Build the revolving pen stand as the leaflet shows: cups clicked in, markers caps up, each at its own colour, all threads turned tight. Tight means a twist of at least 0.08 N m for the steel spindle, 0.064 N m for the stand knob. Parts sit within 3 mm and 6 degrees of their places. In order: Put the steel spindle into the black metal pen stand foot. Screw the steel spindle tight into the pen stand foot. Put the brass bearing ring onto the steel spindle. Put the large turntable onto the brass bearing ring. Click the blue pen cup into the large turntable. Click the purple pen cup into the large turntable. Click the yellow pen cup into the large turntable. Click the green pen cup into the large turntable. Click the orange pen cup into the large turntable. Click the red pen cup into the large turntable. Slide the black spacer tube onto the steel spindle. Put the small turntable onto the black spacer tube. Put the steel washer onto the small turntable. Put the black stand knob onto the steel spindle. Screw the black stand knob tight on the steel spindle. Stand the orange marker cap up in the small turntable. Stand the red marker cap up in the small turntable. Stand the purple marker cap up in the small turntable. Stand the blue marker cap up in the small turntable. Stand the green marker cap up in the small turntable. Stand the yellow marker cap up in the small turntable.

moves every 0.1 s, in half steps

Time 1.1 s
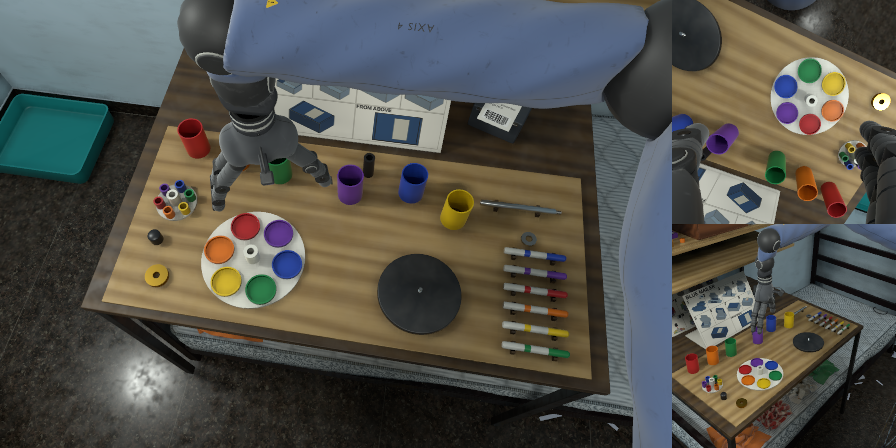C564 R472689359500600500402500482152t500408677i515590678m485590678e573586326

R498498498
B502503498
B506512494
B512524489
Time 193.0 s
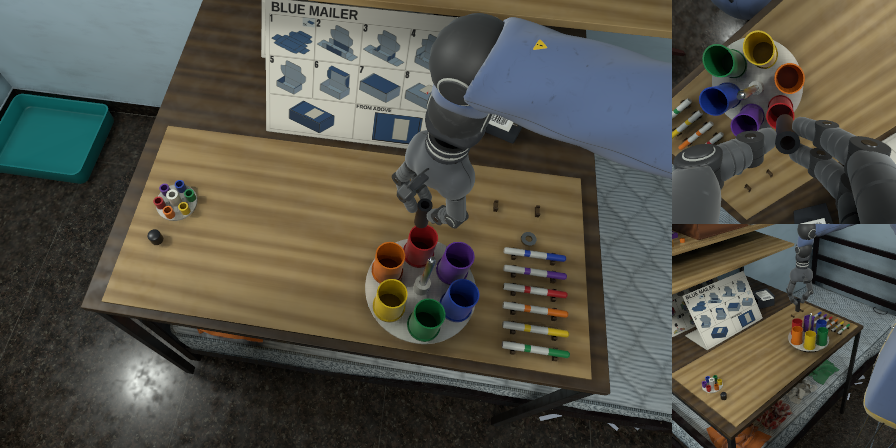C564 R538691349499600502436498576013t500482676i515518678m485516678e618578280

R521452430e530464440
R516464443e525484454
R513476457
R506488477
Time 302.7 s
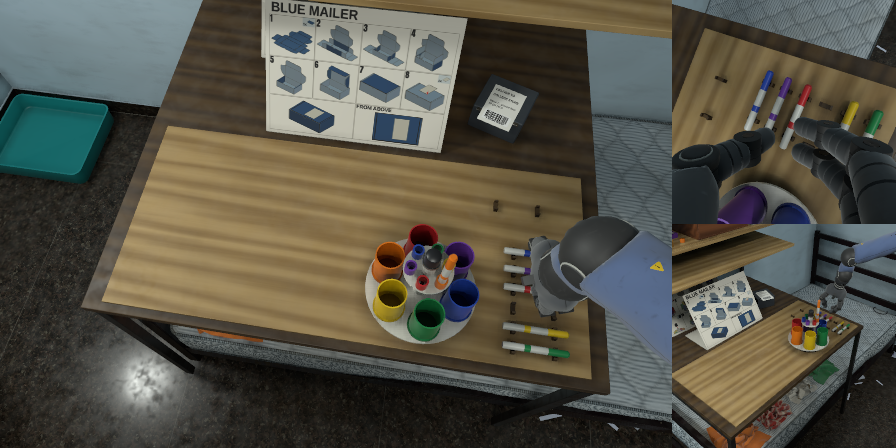C564 R593726331521594526514523404018t500479677i515519678m485520678e617595222

R539568515463544539500
R531556512472536532500
R523544508484524521500
R512524503493512509500
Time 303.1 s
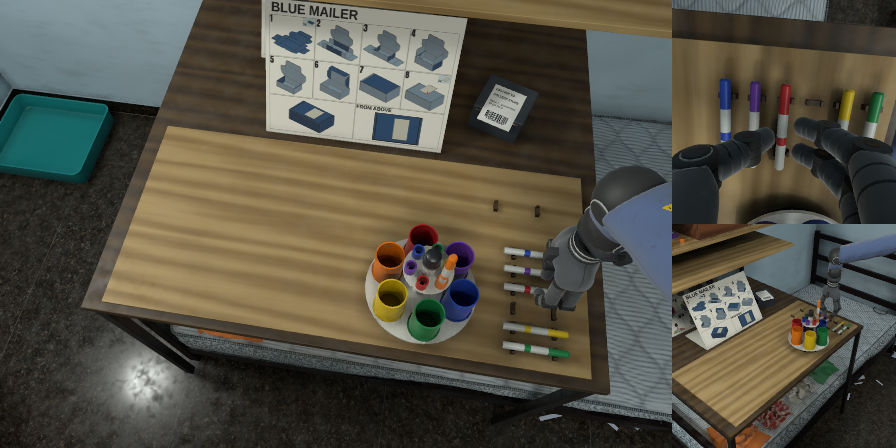C564 R600739334501600501485501401018t500479677i515519678m485520678e610608233

hold
hold
R498496498
hold
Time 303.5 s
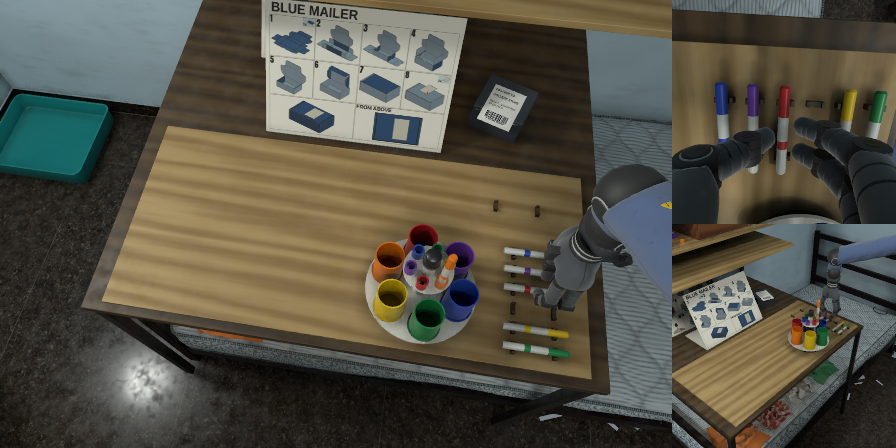C564 R601740334500600500483500401018t500479677i515519678m485520678e609609234

hold
hold
R500498500
hold
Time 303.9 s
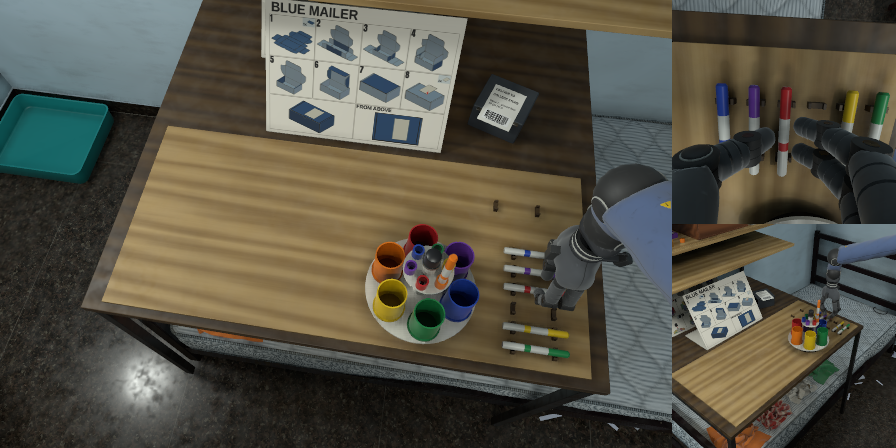C564 R601741334500600500483500401018t500479677i515519678m485520678e609609234

hold
hold
R496506498
R494516496500498502500
R494520498
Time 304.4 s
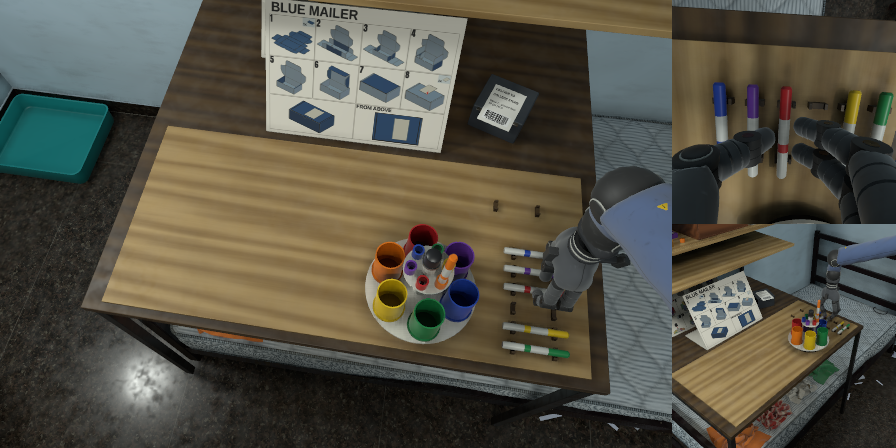C564 R601743334500600500484500401018t500479677i515519678m485520678e609611234

R496520498500500500500
R498520498
R498518498e487512513
R498514498e493514511
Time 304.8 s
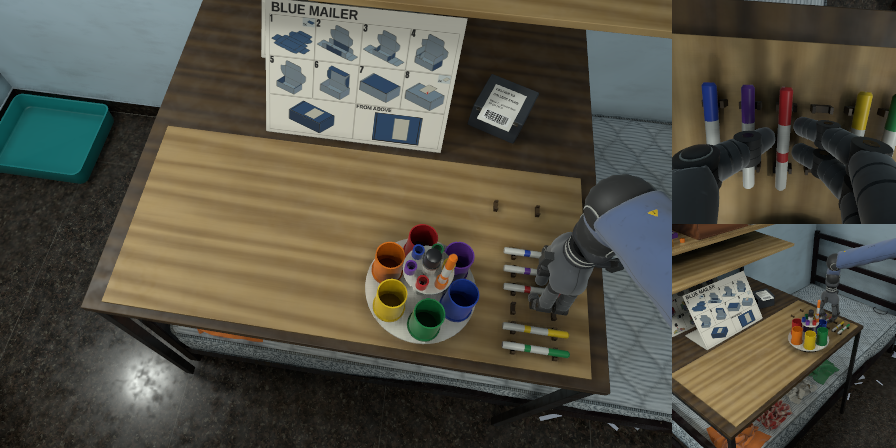C564 R601748334500600500484500401018t500479677i515519678m485520678e608613235

R496508500e493516509
hold
hold
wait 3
R496496498
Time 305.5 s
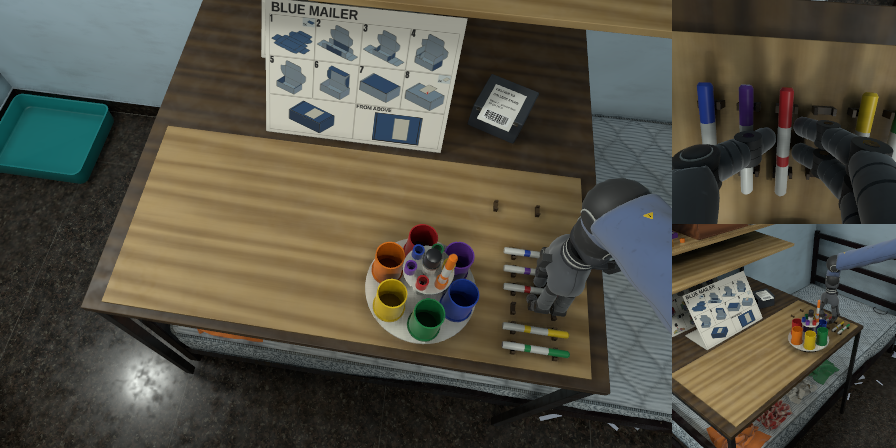C564 R600750334500600500484500401017t500480676i515519678m485520678e608614236

hold
Rt500499501
Rt500499500
hold
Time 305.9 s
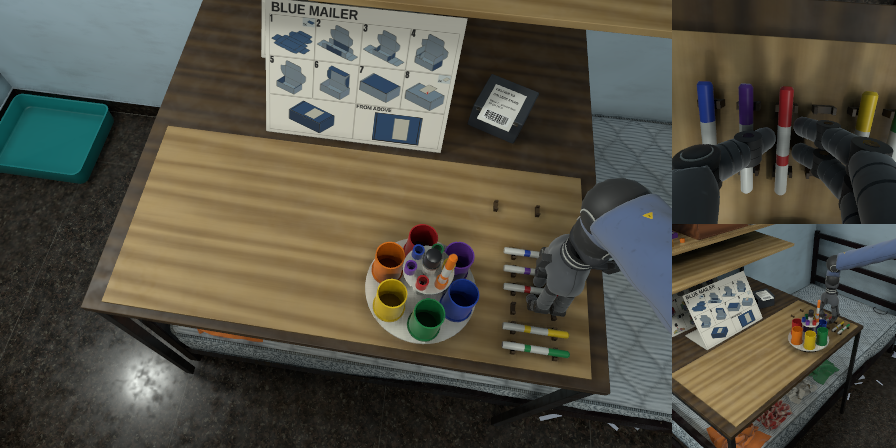C564 R600750334500600500484500401018t500479677i515519678m485520678e608614236

R498496498t500504500i500496500m500495500
Ri500495500m500494500
Rt500505500i500495500
Rt500500499i500495500m500499500
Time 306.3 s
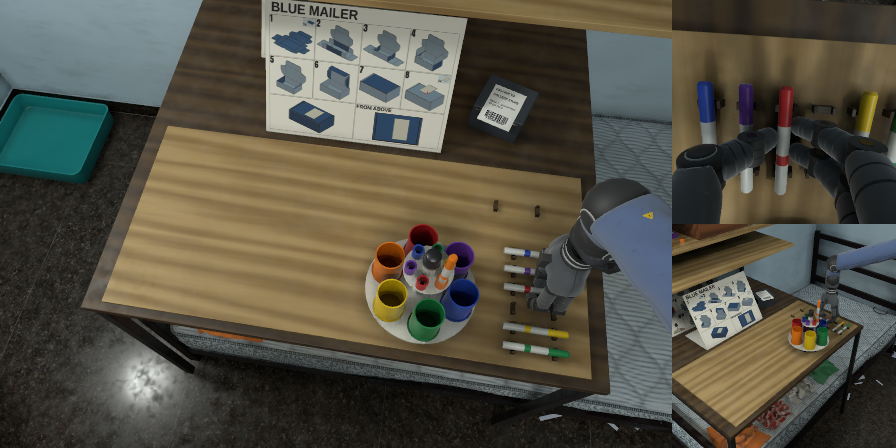C564 R600750334500600500484500401011t500482677i515516679m485516679e608614236

Rt500503499i500498499m500497499
Rt500506498i500496498m500495498
Rt500509497i500495497m500493497
hold
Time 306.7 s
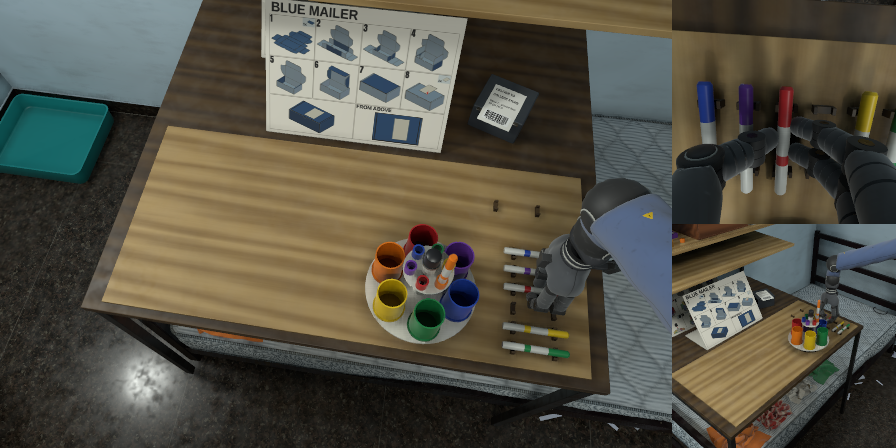C564 R600750334500600500484500401010t500483676i515515678m485515678e608614236

Ri500494498
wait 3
R498492498
R496470498502498498500
R494446496506492496500
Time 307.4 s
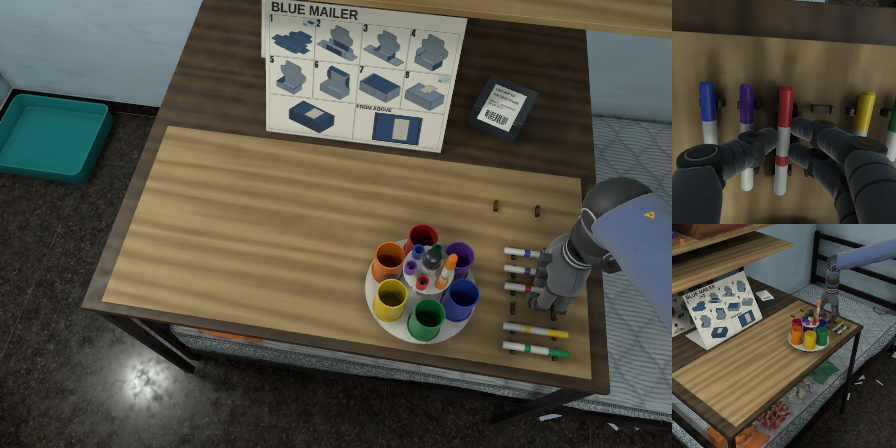C564 R600748334500600501485501401009t500483676i515515678m485515678e608612235

R487418493517474489500
R479400490529458480500
R471384486536452473500e554426414
R465382487540452471500e550436412
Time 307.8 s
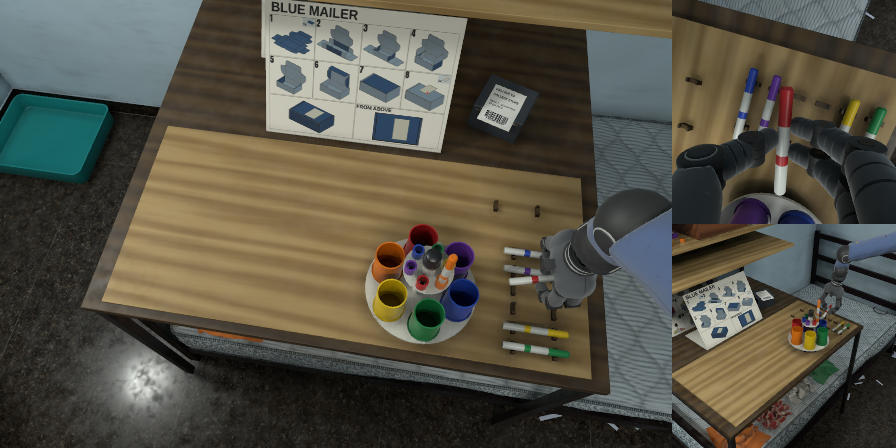C564 R597727333511597522513520403009t500483676i515515678m485515678e618597220

R463382487542458471500e549450406
R463382487544464471500e544464411
R465386487542470469500e546500412
R465384489542474467500e544518417
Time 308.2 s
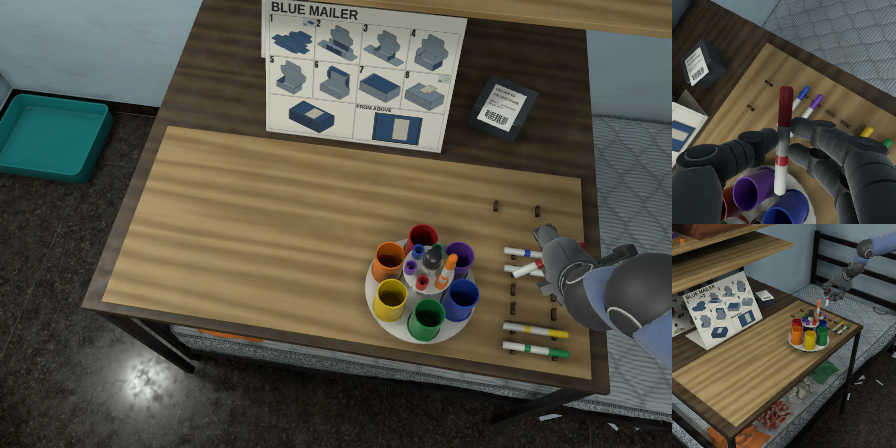C564 R589701331521580555547541422009t500483676i515515678m485515678e628589201

R465384489542480467500e533508429
R461386489542484467500e522500446
R447394488538486465500e512496467
R429408485534486465500e503498490
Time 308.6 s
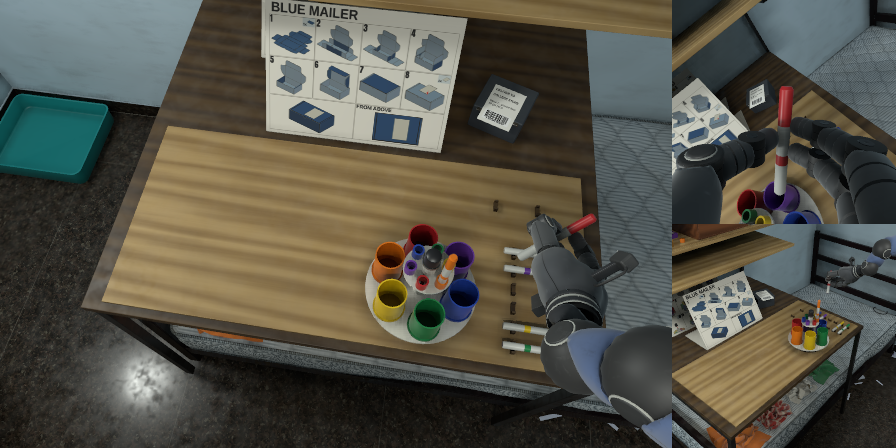C564 R581676329529554579568547443009t500483676i515515678m485515678e633588190

R404436483530486466500e492498521
R388468478525486464500e482504549
R378492475521488464500e468502577
R374504475517490465500e445488598
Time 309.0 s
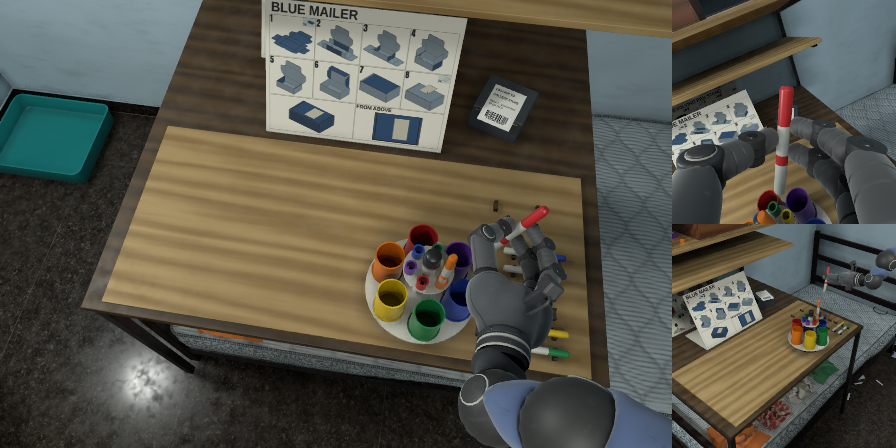C564 R558666325531530590584536459009t500483676i515515678m485515678e628587200

R374516475515492465500e435500621
R384532477511496465500e425522626
R411556485510504469500e423536628
R441580492508510471500e421560618
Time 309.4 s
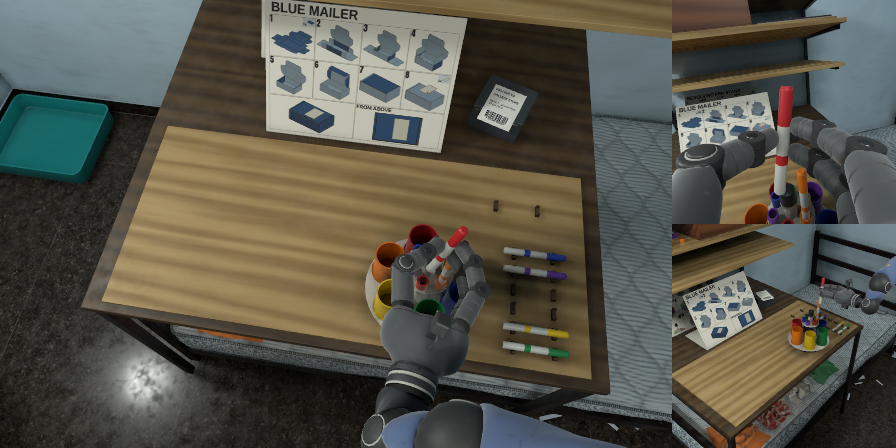C564 R536673320535513593592516463009t500483676i515515678m485515678e616596224

R466594501508516471500e426580606
R484592507508520471500e432592585
R499578514507516479500e450576558
R509552519503508492500e468534530
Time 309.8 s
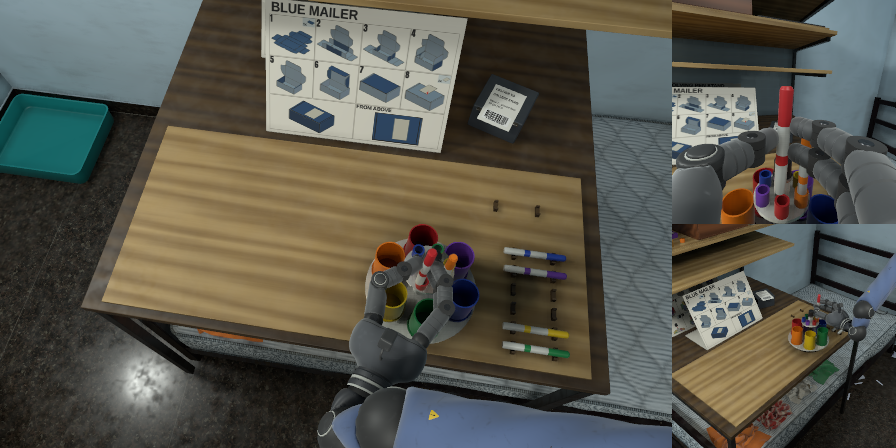C564 R533692321547501588588501453009t500483676i515515678m485515678e602614241

R509528517e483506515
Re494502502
hold
hold
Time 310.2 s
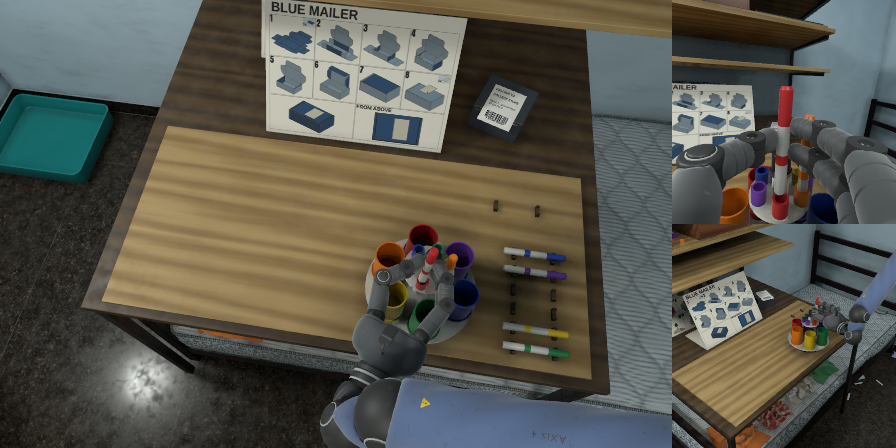C564 R534695324548500588588501452009t500483676i515515678m485515678e600615244

hold
hold
R498498500
R498502500502500498500
R500506498
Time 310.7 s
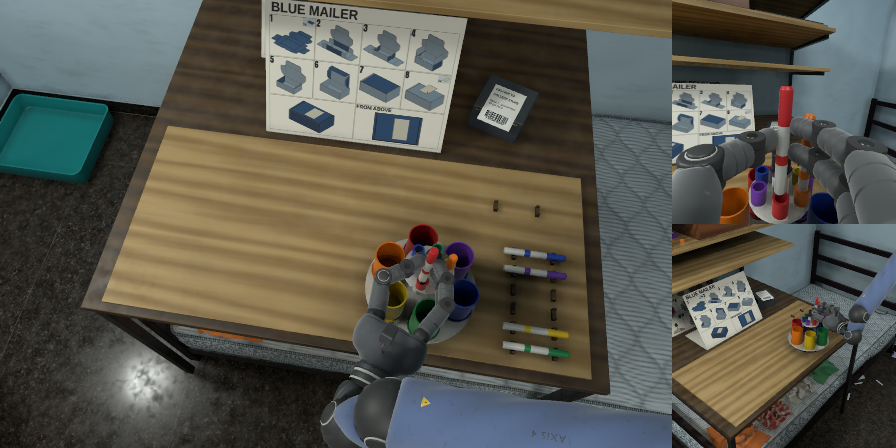C564 R535696324548500588588500452009t500483676i515515678m485515678e599615244

R500508498
R500508500
R498510498
R496510498
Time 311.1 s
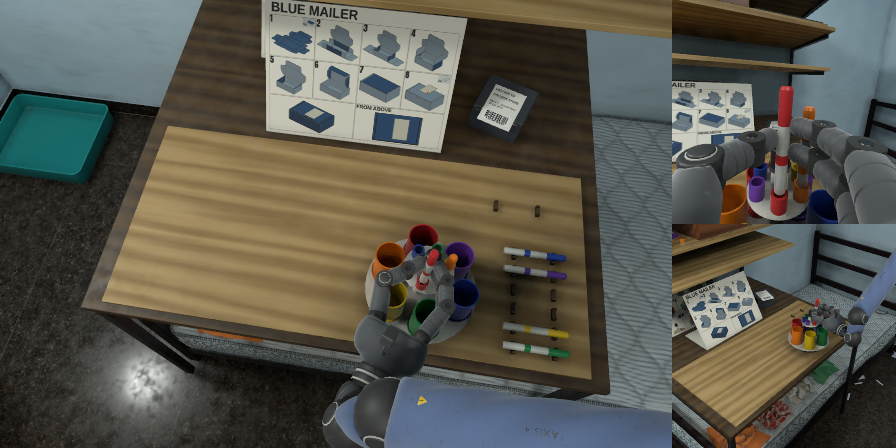C564 R535698324548499588588500452009t500483676i515515678m485515678e598615245

R496508498
R498506498
R498508498
R498508498
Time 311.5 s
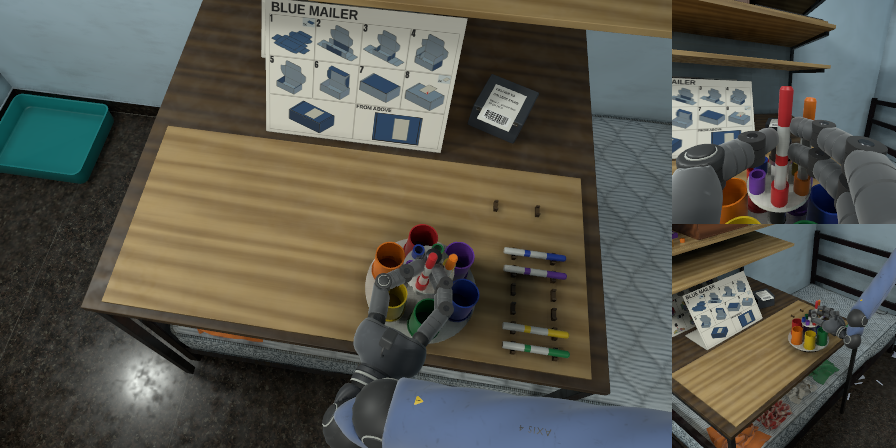C564 R535701324548499588588500452009t500483676i515515678m485515678e597617246

R498508498
R498508498
R498508500
R496506500
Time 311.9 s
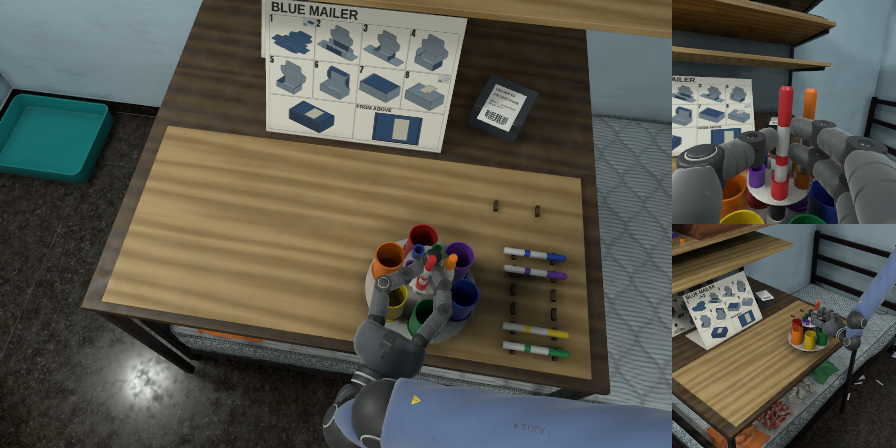C564 R535703324548499588588500452009t500483676i515515678m485515678e596618247

R496502498
hold
hold
hold
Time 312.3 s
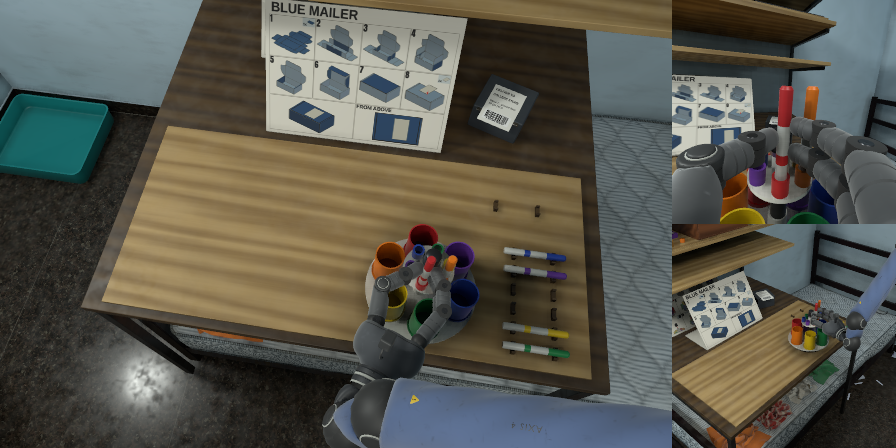C564 R535704324548499588588500452009t500483676i515515678m485515678e596618247

hold
R506498496502494500500
R516496493502486500500e485446511
R524496494500482500500e477428516
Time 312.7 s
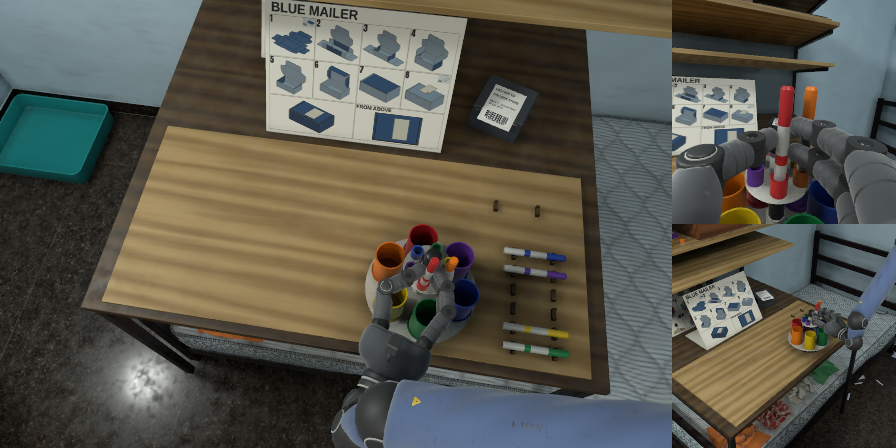C564 R537704323543498590590501457009t500483676i515515678m485514678e594612249

R530498496498482500500e467426518
R526498500498482498500e464442523
R524496504498484500500e465466517
R519496507500490500500e483488511
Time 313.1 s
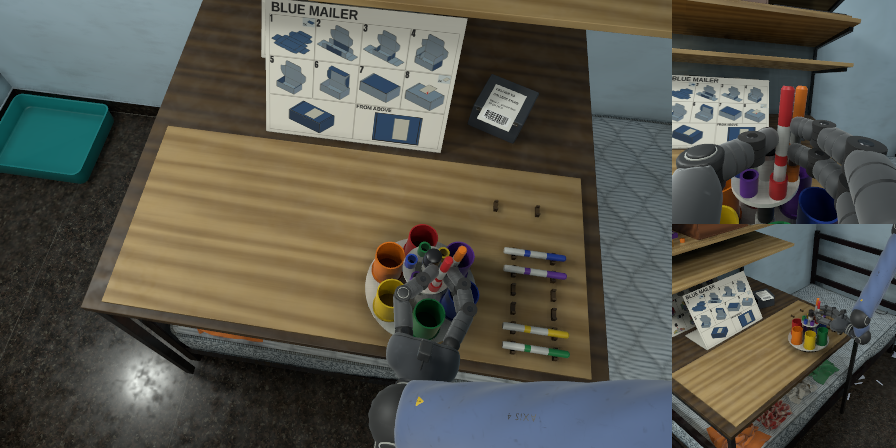C564 R543704324528499596596500472009t500483676i515515678m485514678e586598254

R510498505500496500500e496506504
Re504510500
Re502508500
hold
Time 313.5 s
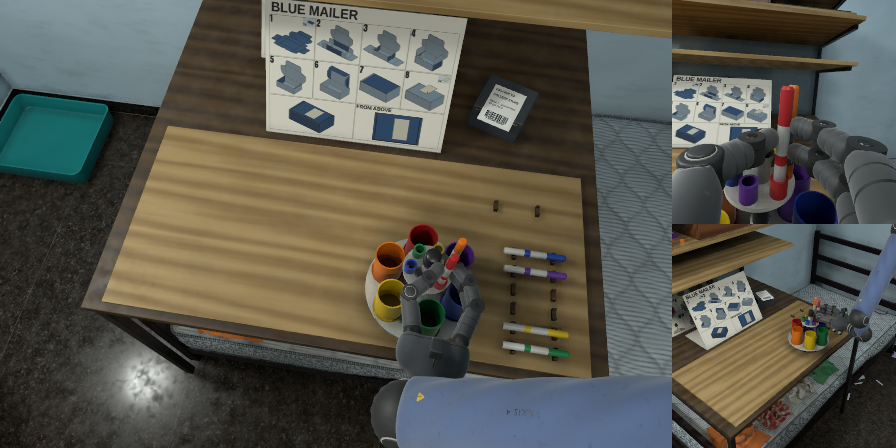C564 R544704324526499597597501474009t500483676i515515678m485514678e586599254

hold
Rt500508497m500496499
hold
hold
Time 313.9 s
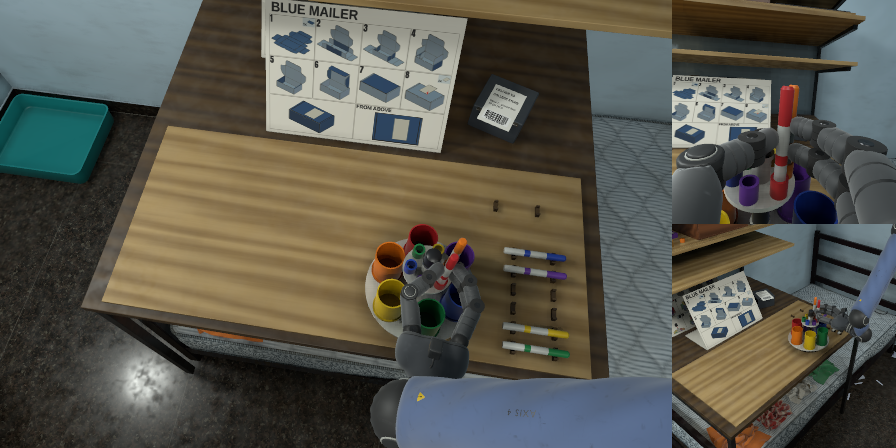C564 R544704324526499596596501474009t500483676i515515678m485515678e586599253

hold
hold
Rt500504499i500497499m500497500e492504503
Rt500499500i500499500m500499500e502510500
Rt500498500i500502500m500501500e502510500
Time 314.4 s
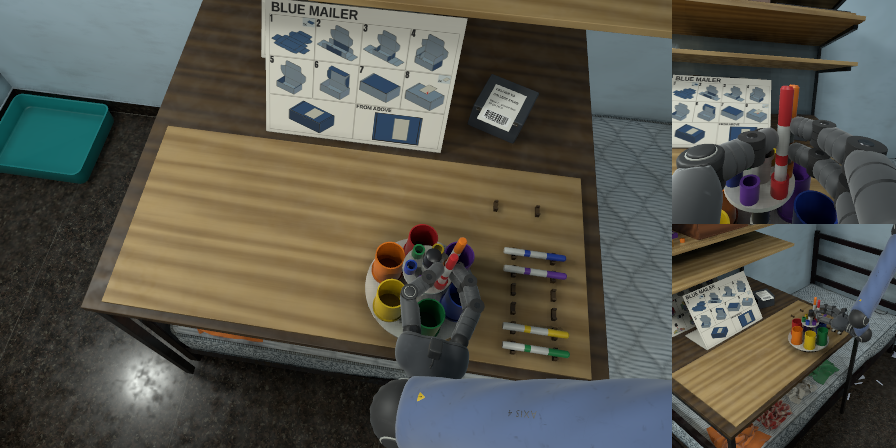C564 R544704324526499596596500474010t500483677i515516678m485515679e587600253

Rt500497500i500503500m500503500
Rt500497500i500503500m500503500
hold
hold
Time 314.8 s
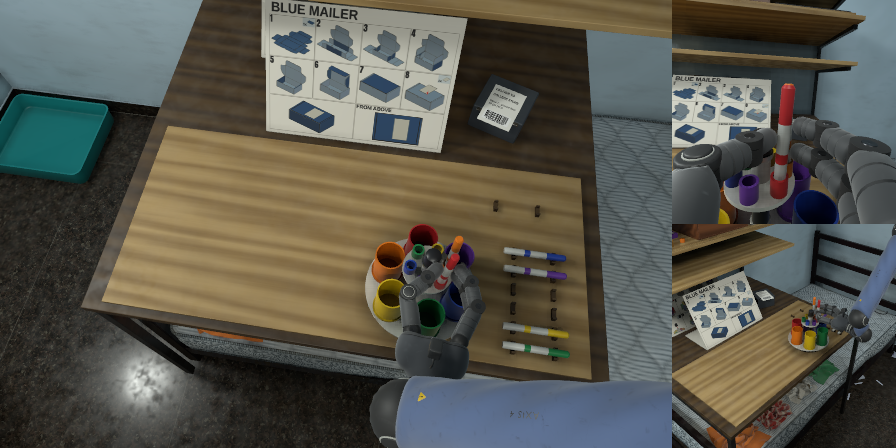C564 R544704324526499596596501474015t500481676i515519678m485518679e588601253

Rt500497501
R495498490e502510498
R490498473e527532482
R489494459496500506500t500499500i500501500m500501500e551542464
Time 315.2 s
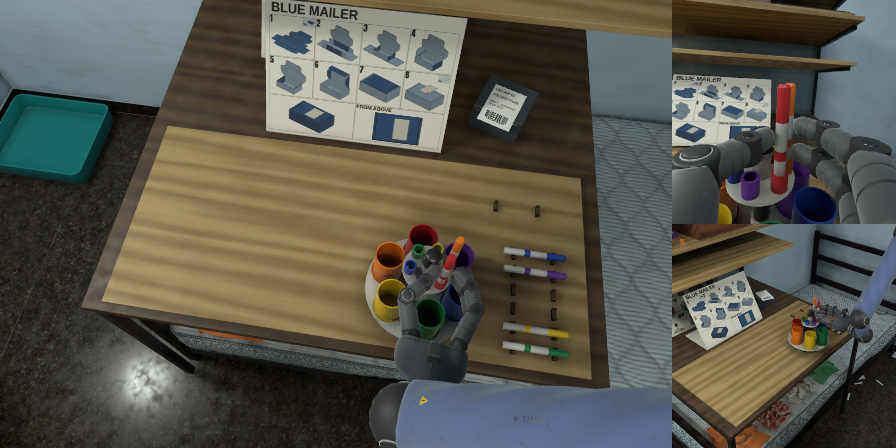C564 R544704322527499596596500473018t500479677i515519679m485518679e592605250

R494488452492504521500e557522454
R507474463490510533500t500501500e547474456
R521458482489514539500e543442453
R532450502489516541500e540430449
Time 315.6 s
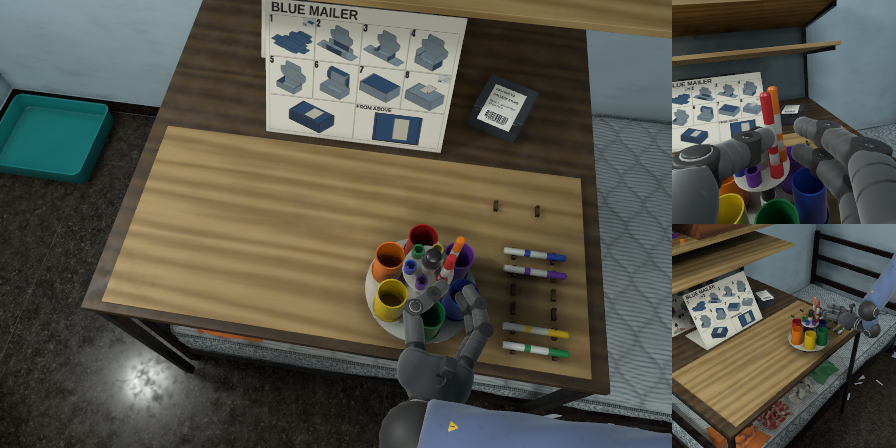C564 R546699315532513594592519466018t500479677i515520679m485519679e605604237

R543448515491518541500e530418450
R544452523491516535500e504396470
R540462523490512527500e479374488
R534468522489510519500e481386481
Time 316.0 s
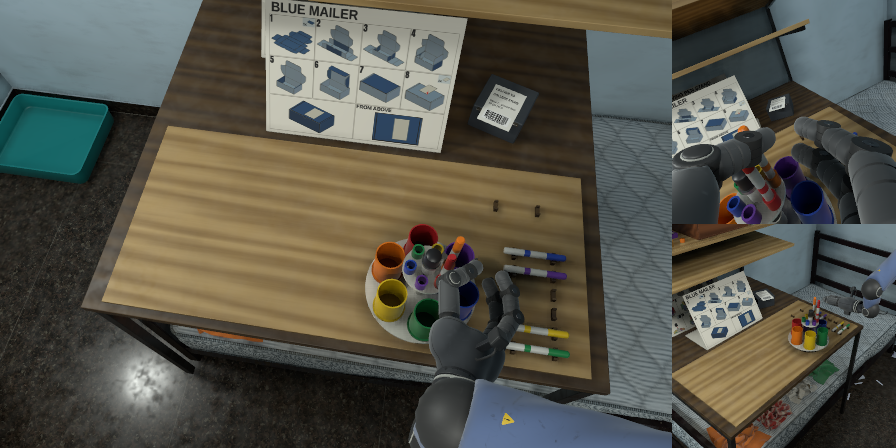C564 R557691319538528588579540454018t500479677i515520679m485519679e610586228

R538472525487510519500e518438451
R555476532484514523500e549482426
R571482539480516526500e564520417
R581498544474518528500e563552427
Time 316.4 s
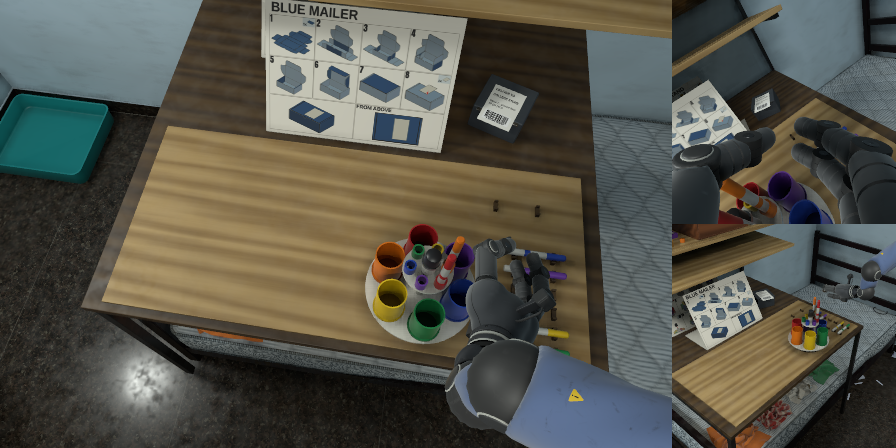C564 R570687327541544580567546441018t500479677i515520679m485519679e618581215

R586522548468520530500e541546455
R577552544462520533500e512528493
R561578540458520535500e493522521
R548596531453522538500
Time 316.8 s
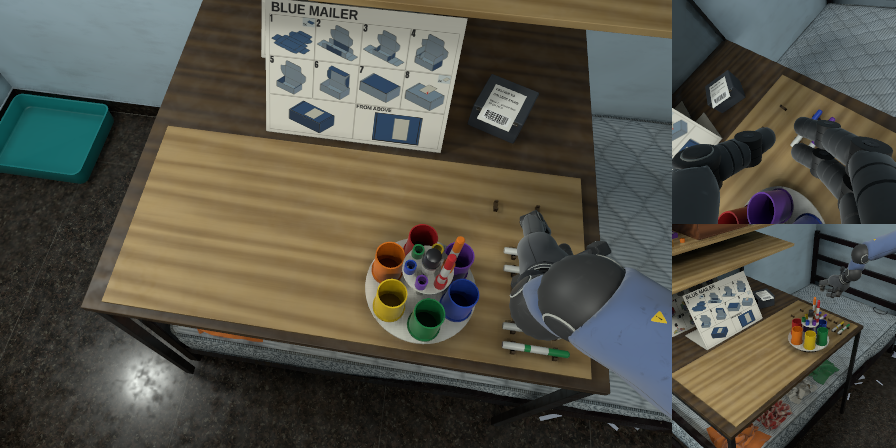C564 R587700336537573557545540420018t500479677i515520679m485519679e621588213

R542602525453526540500
R536600521457532539500
R534594520459534537500
R531586518465538537500
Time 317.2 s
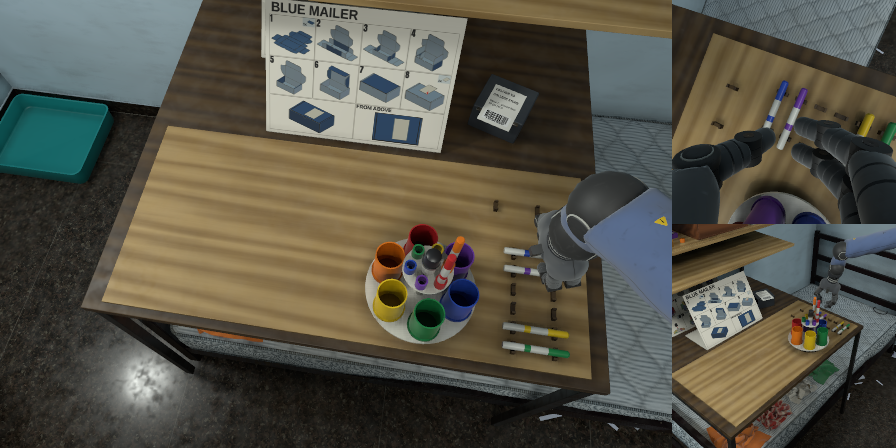C564 R596723341520596521515519403018t500479677i515520679m485519679e613599228

R527578518471540536500
R523568512478534530500
R517554509487524519500
R512532503495514508500
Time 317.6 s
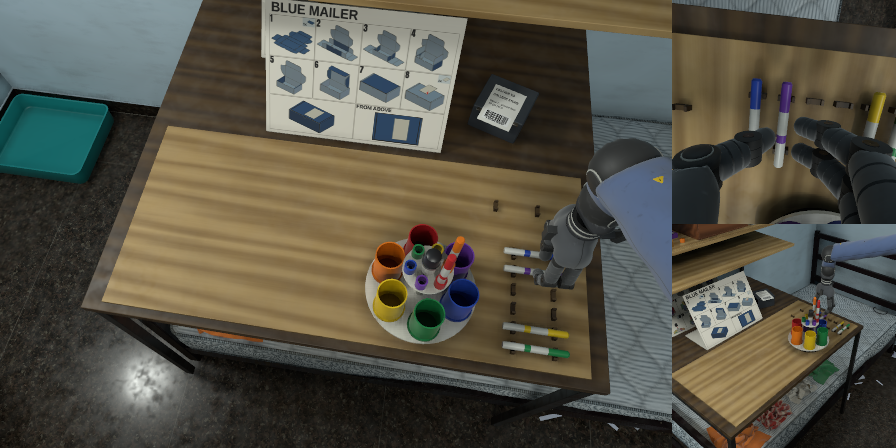C564 R601739344501600501487501401018t500479677i515520679m485519679e604613240

hold
hold
hold
hold
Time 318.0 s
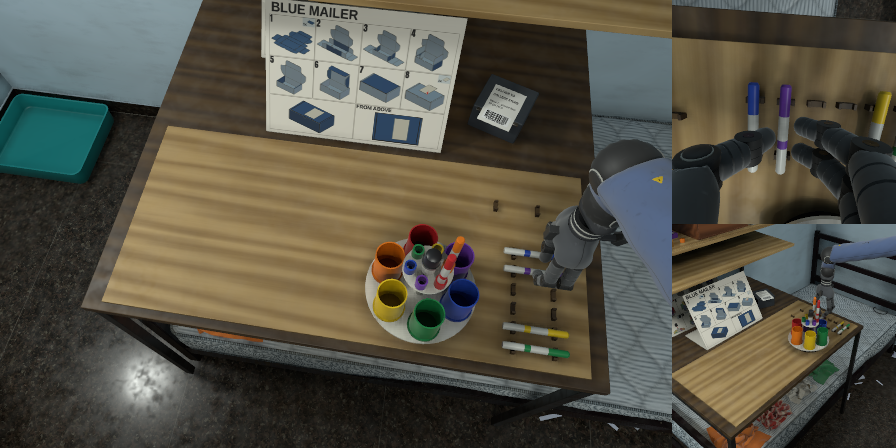C564 R602741344500600501485501401018t500479677i515520679m485519679e603615240

R498498500
R498500500
R498510500498500500500
R498518500
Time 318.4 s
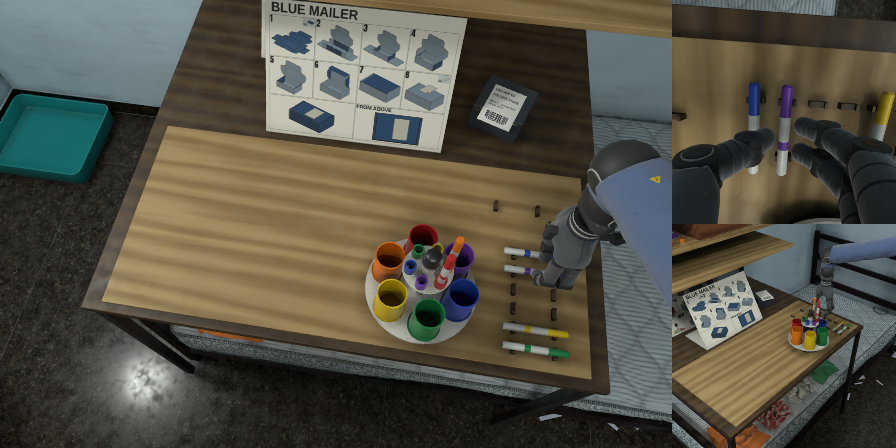C564 R602742344500600500485500401018t500479677i515520679m485519679e602616242

R496522500e483520517
R496522498e485514515
R498520496e489520513
R498518498
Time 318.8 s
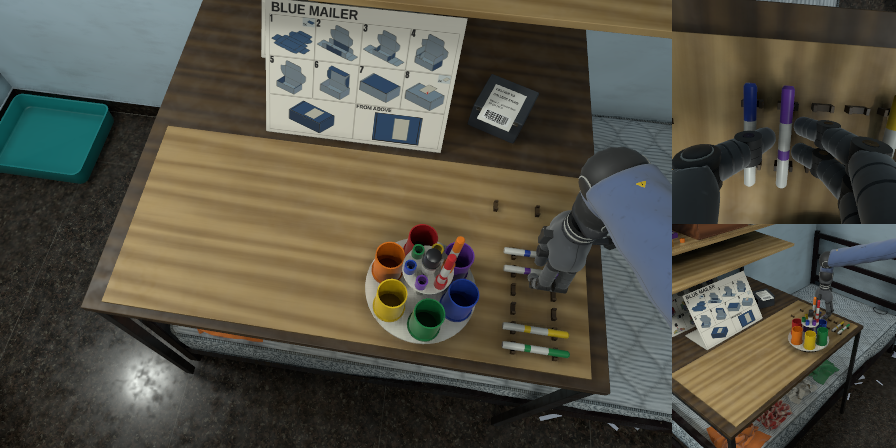C564 R602748345500600500485499401018t500479677i515520679m485519679e601618243

R498514498
R498508498
Rt500498500m500500499
hold
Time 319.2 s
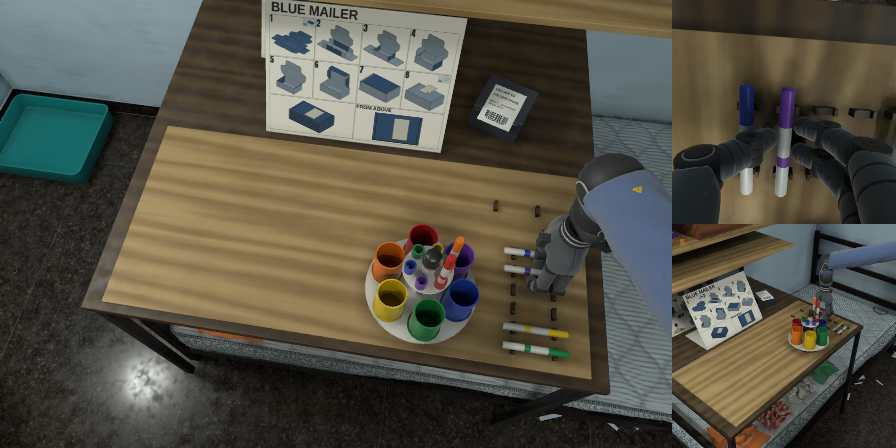C564 R602750344500600500485500401016t500481676i515520679m485519678e600620243

Rt500497501
Rt500496501
Rt500502501i500494499m500496500
Rt500503501
Rt500504501i500494500
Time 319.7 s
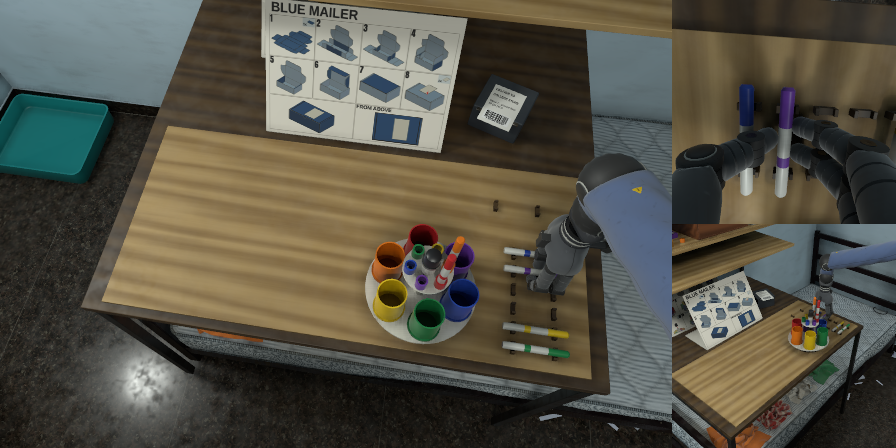C564 R602750344500600500485500401012t500483677i515517678m485517678e600620243

Rt500502500i500500499m500501500
Rt500503498i500497498m500498499
Rt500505497i500495498m500495498
Rt500507497i500493498m500493498
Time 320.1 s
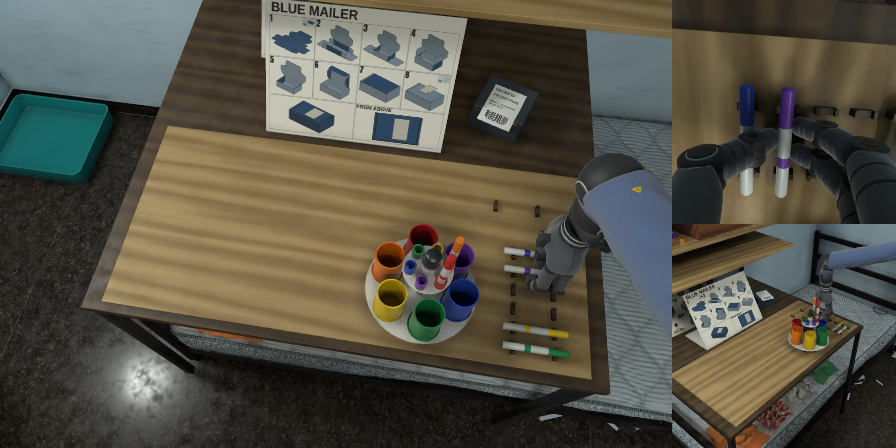C564 R602751345500600500485500401010t500484676i515517678m485517678e600620243

hold
hold
hold
R498490498m500495498
R496468498502496498500
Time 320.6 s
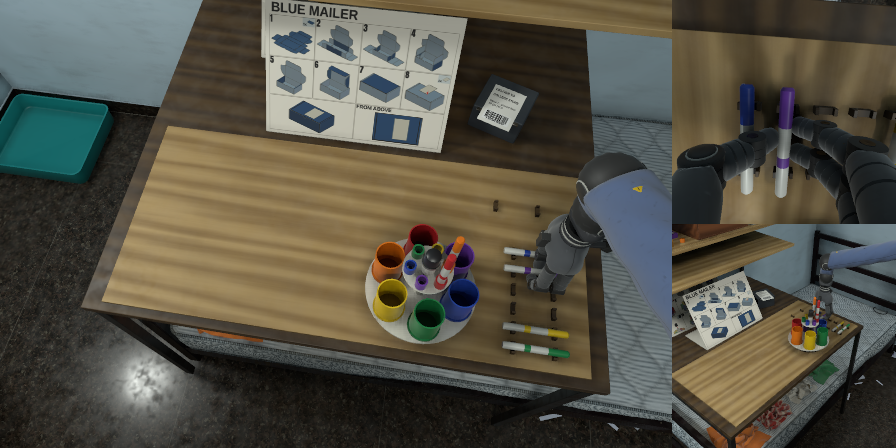C564 R602749344500600500485500401010t500484676i515516678m485516678e600620243

R494444496506488494500
R485418491517470485500e545462453
R477402486526454476500e567458427
R471390482532450472500e574466410
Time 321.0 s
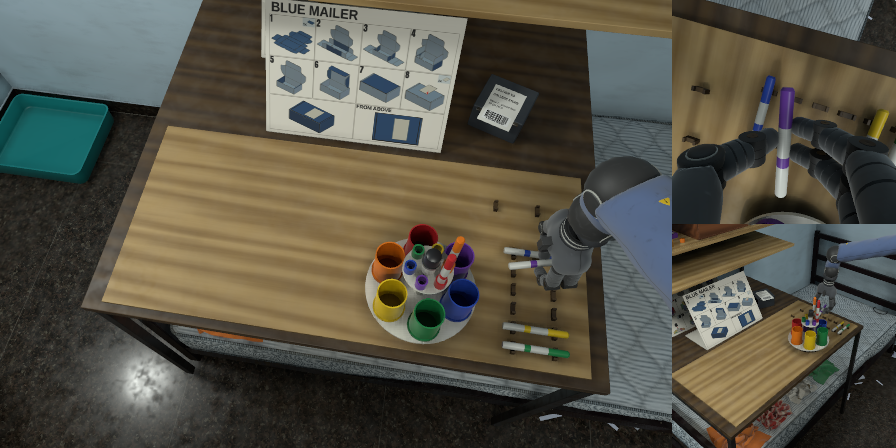C564 R599731343512598516512515402010t500484676i515516678m485516678e611610232

R465380487536452471500e566464413
R463388483538456469500e558462412
R463382485540460469500
R463384483540466469500
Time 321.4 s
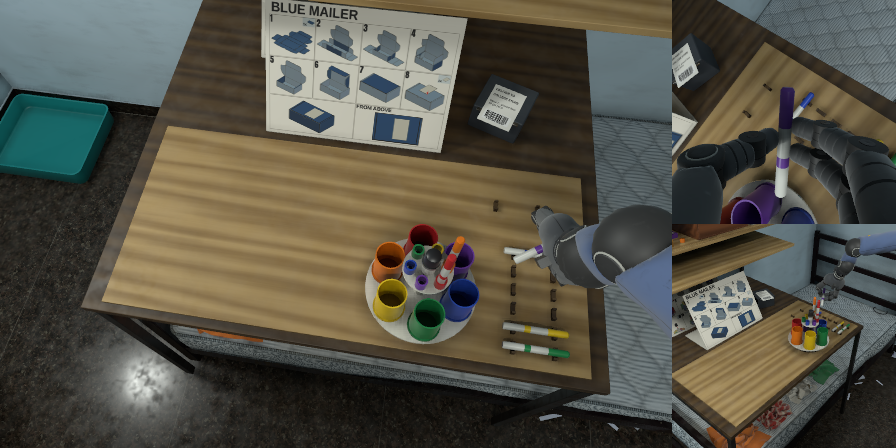C564 R592705341523584549548534419010t500484676i515516678m485516678e624600212

R463382483542472467500
R463386483542478467500e531484434
R461388483540482467500e526488440
R446396480538484467500e517492459
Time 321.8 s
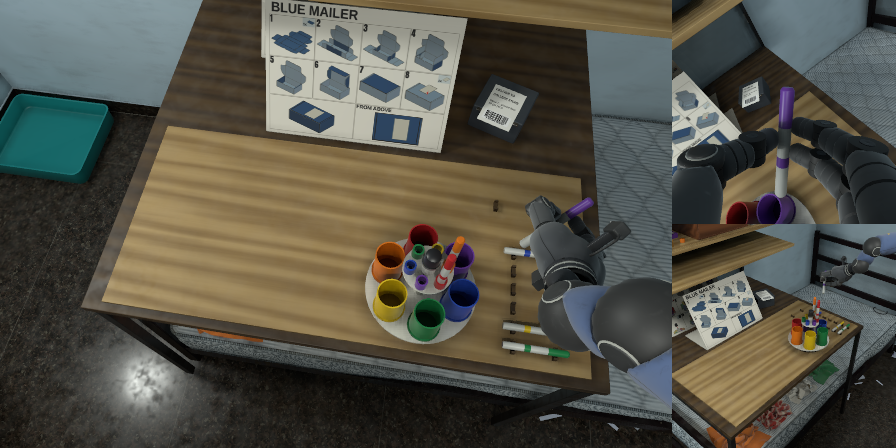C564 R584679338531558576570540441010t500484676i515516678m485516678e631595197

R428410473536486467500e510500475
R405438469530486468500e500506498
R389470462526486468500e490504525
R387492462522488470500e477488548
